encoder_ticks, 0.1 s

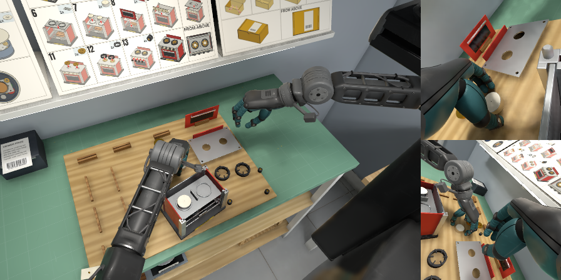R joints 48 76 -64 125 76 -31 -4, 471 -192 212, 18 20 -96, 62 74 27, 15, tips 15 32 125, 24 62 125, 7 62 125, -10 40 66. L joints 32 15 -53 85 28 -56 9, 543 -24 25, 1 -1 -100, -76 65 -1, 55, tips 15 -12 125, 24 -82 125, 6 -82 125, -10 -40 66. Torso joints 540. Base. Camera 113 222 798, 48 -39 -79, -55 -83 9
2594,2911,1319,3472,2910,1697,2007,15,15,32,125,24,62,125,7,62,125,-10,40,66,2411,2220,1444,3012,2369,1409,2149,55,15,-12,125,24,-82,125,6,-82,125,-10,-40,66,540,0,0,2048

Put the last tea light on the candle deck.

2594,2911,1319,3471,2911,1697,2007,15,15,32,125,24,62,125,7,62,125,-10,40,66,2411,2220,1444,3012,2369,1409,2150,46,15,-16,125,24,-77,125,6,-77,125,-10,-41,66,540,0,0,2048
